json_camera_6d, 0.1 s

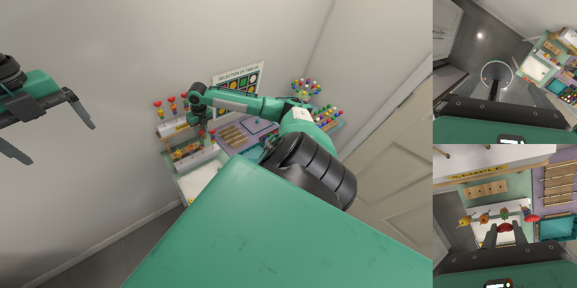R -76 -60 797, 0 65 76, 84 -40 36, 34. L -323 -10 337, 0 66 75, 59 -60 53, 110. Camera 774, 0 -66 -75
{"right": {"position": [-0.076, -0.060, 0.797], "rotation": [-0.539, -0.639, 0.549, 0.842, -0.405, 0.356], "gripper": 0.034}, "left": {"position": [-0.323, -0.010, 0.337], "rotation": [-0.804, -0.447, 0.392, 0.594, -0.604, 0.531], "gripper": 0.110}}

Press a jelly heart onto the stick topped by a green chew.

{"right": {"position": [-0.076, -0.060, 0.797], "rotation": [-0.538, -0.639, 0.549, 0.843, -0.403, 0.357], "gripper": 0.028}, "left": {"position": [-0.324, -0.010, 0.337], "rotation": [-0.804, -0.447, 0.392, 0.595, -0.604, 0.531], "gripper": 0.110}}
